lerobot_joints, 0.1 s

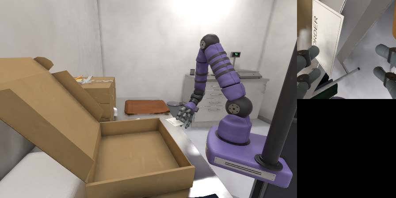R joints 25 29 -22 141 62 63 4, 338 -40 -11, 25 70 -67, -17 -65 -74, 78, tips 19 -45 147, 18 49 147, -18 49 147, -18 -48 147. Torso joints 411. Camera 171 792 398, 42 -86 -30, -89 -45 2
{"j1.pos": 25.2, "j2.pos": 29.0, "j3.pos": -22.3, "j4.pos": 141.3, "j5.pos": 61.9, "j6.pos": 62.8, "j7.pos": 3.5, "grip.pos": 62, "thumb_x.pos": 18.6, "thumb_y.pos": -45.3, "thumb_z.pos": 147.0, "index_x.pos": 18.4, "index_y.pos": 48.5, "index_z.pos": 146.6, "middle_x.pos": -18.4, "middle_y.pos": 48.9, "middle_z.pos": 146.7, "ring_x.pos": -18.4, "ring_y.pos": -48.1, "ring_z.pos": 146.6, "t1.pos": 411.1}

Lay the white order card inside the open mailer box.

{"j1.pos": 29.0, "j2.pos": 32.5, "j3.pos": -21.0, "j4.pos": 141.9, "j5.pos": 64.7, "j6.pos": 67.0, "j7.pos": -0.9, "grip.pos": 54, "thumb_x.pos": 18.6, "thumb_y.pos": -40.3, "thumb_z.pos": 147.0, "index_x.pos": 18.4, "index_y.pos": 43.5, "index_z.pos": 146.6, "middle_x.pos": -18.4, "middle_y.pos": 43.9, "middle_z.pos": 146.7, "ring_x.pos": -18.4, "ring_y.pos": -43.1, "ring_z.pos": 146.6, "t1.pos": 411.1}
